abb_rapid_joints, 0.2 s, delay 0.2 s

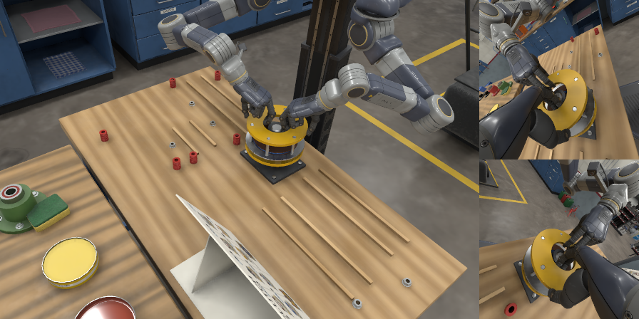R joints 22 73 -76 92 97 -75 -40, 393 42 159, -1 0 -100, -28 96 0, 44, tips 15 17 124, 24 76 125, 6 77 125, -11 43 56, -22 42 51. L joints 73 61 -75 119 91 -85 -32, 357 171 158, -1 -1 -100, -28 96 -1, 44, tips 15 -18 124, 24 -77 125, 6 -77 126, -10 -43 56, -22 -41 51. Torso joints 621. Base. Camera 1191 560 896, -58 -42 -70, -61 79 4
T_ROB_R: MoveAbsJ [22.2,73.0,-76.3,92.4,97.0,-75.4,-40.2], vmax, fine, tool0;
T_ROB_R: g_MoveTo 44.1;
T_ROB_R: Set_thumb [14.5,17.4,124.2];
T_ROB_R: Set_index [23.7,76.4,125.3];
T_ROB_R: Set_middle [6.3,76.7,125.3];
T_ROB_R: Set_ring [-10.5,42.8,56.1];
T_ROB_R: Set_little [-22.1,42.1,50.8];
T_ROB_L: MoveAbsJ [73.0,60.6,-75.5,119.2,90.8,-84.6,-32.1], vmax, fine, tool0;
T_ROB_L: g_MoveTo 44.3;
T_ROB_L: Set_thumb [15.3,-17.8,124.3];
T_ROB_L: Set_index [23.7,-76.9,125.4];
T_ROB_L: Set_middle [6.4,-77.4,125.7];
T_ROB_L: Set_ring [-10.0,-43.2,55.8];
T_ROB_L: Set_little [-21.8,-41.4,51.3];
Set_torso [621.4];
Set_base [0.0,0.0,0.0];

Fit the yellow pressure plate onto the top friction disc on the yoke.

T_ROB_R: MoveAbsJ [22.7,71.6,-77.4,92.4,95.9,-74.5,-41.1], vmax, fine, tool0;
T_ROB_R: g_MoveTo 29.1;
T_ROB_R: Set_thumb [16.7,43.7,118.0];
T_ROB_R: Set_index [22.5,61.3,123.1];
T_ROB_R: Set_middle [5.6,62.3,120.9];
T_ROB_R: Set_ring [-10.7,43.0,56.0];
T_ROB_R: Set_little [-21.5,41.3,51.5];
T_ROB_L: MoveAbsJ [74.3,59.4,-78.1,119.1,89.1,-83.3,-33.6], vmax, fine, tool0;
T_ROB_L: g_MoveTo 29.8;
T_ROB_L: Set_thumb [17.7,-44.6,118.1];
T_ROB_L: Set_index [22.6,-63.2,123.0];
T_ROB_L: Set_middle [5.7,-61.6,121.1];
T_ROB_L: Set_ring [-10.2,-43.5,55.5];
T_ROB_L: Set_little [-21.1,-40.5,52.1];
Set_base [-0.1,0.2,0.0];
